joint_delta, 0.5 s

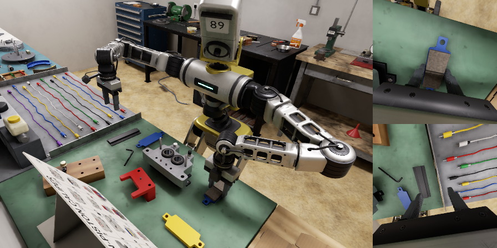R joints 109 75 -94 121 -78 100 47, 351 -310 148, -1 0 -100, 0 -100 0, 62. L joints 80 70 -92 138 80 -85 68, 293 236 15, 0 0 -100, 0 100 0, 48. Torso joints 361. Base. Camera 809 505 664, -63 -54 -56, -67 74 6

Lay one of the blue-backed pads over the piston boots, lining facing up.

R500501500500500500499500 L627409622482707374320491 B500500500
